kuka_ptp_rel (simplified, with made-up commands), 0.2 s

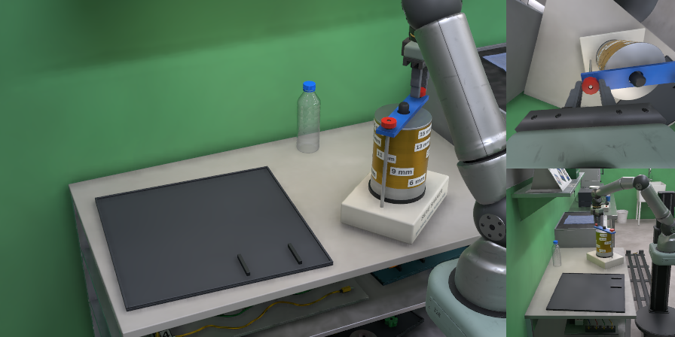R joints 66 31 -54 93 26 69 108, -90 -502 1012, 0 0 -100, 81 59 0, 31. Torso joints 467. Camera 820 860 1761, -30 -81 -51, -93 36 -2

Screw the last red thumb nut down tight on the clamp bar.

PTP_REL {A1 -2.86, A2 2.78, A3 -5.43, A4 -0.34, A5 3.68, A6 1.96, A7 21.15}
GRIP(27.7)
